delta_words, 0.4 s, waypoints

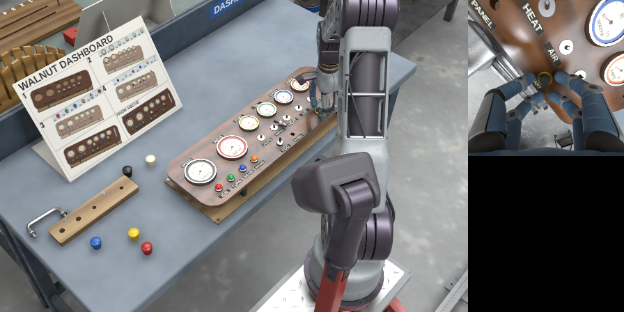R 254 1099 1179, 2 100 2, -27 -1 96, 31, tips 18 -25 146, 18 22 147, -18 12 146, -18 -10 146. Base. Camera 1184, 0 74 67, 100 0 0

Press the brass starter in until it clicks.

R right 2 up 6 close 13t500507501i500495500m500501501r500497501 B500500500
